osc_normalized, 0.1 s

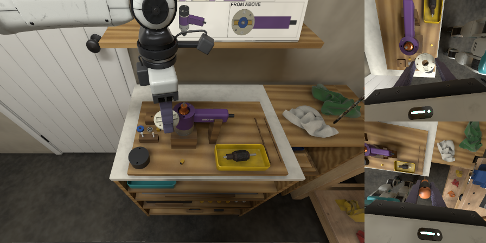R 403 -373 391, 0 0 -100, 0 -100 0, 33. L 425 43 222, 0 0 -100, -98 -20 0, 67. Base. Head 0 52. Camera 144 0 561, 62 0 -79, 0 -100 0

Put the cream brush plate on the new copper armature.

[0.000, 0.000, 0.000, 0.000, 0.000, 0.000, 1.00, 0.097, -0.075, 0.004, -0.002, -0.001, -0.081, 0.11, 0.000, 0.000, 0.000, 0.000, 0.000]
